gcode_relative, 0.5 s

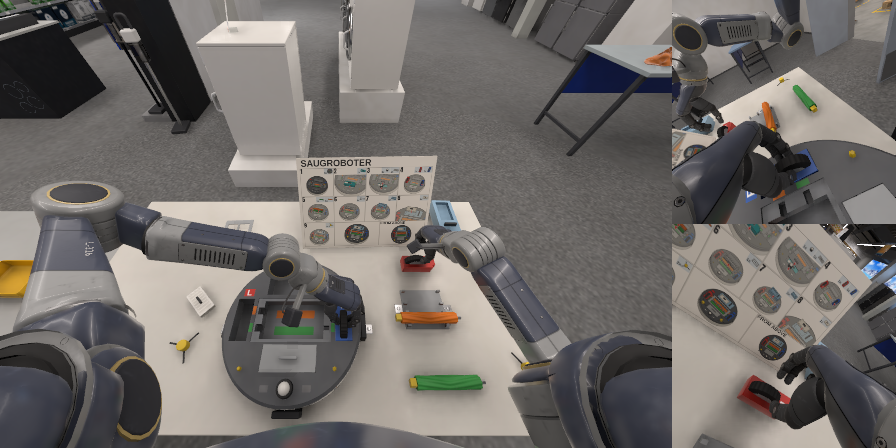R 445 -251 97, 0 0 -100, 100 -2 0, 32, tips 15 23 125, 24 70 125, 6 70 125, -10 40 66, -22 39 60. L 256 -18 103, -24 -3 -97, -1 100 -3, 13, tips 16 -33 125, 24 -61 125, 6 -61 125, -10 -43 56, -22 -42 51. Base. Head 0 52. Camera 108 0 666, 61 0 -79, 0 -100 0

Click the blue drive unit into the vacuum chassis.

T1 G91 G1 X-0.2 Y0.4 Z0.2 A0.0 B0.0 C0.0 S32.4
T2 G91 G1 X-0.8 Y-0.1 Z-13.1 A0.0 B0.0 C0.0 S0.5
T2 M100 (thumb) -2.0 -0.5 -1.0
